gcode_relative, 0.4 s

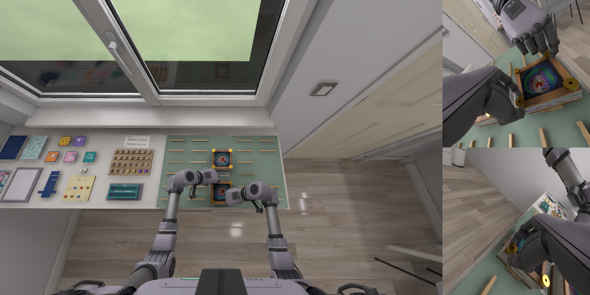R 237 -57 75, 0 4 -100, -21 98 4, 12, tips 15 28 123, 22 66 125, 5 44 63, -12 41 56, -28 39 51. L 338 49 74, 0 -3 -100, -24 97 -3, 13, tips 15 -27 124, 22 -67 125, 5 -43 65, -12 -41 58, -27 -38 52. Base. Head 0 69. Camera 216 0 924, 36 0 -93, 0 -100 0

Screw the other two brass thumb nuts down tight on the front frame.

T1 G91 G1 X-1.4 Y3.3 Z0.1 A0.4 B0.3 C29.4 S10.9
T2 G91 G1 X-0.2 Y-0.2 Z0.7 A-0.1 B-0.1 C30.9 S14.2
T2 M100 (middle) 0.0 0.3 4.1
T2 M100 (ring) 0.2 0.0 5.2
T2 M100 (little) 0.3 -0.1 3.8
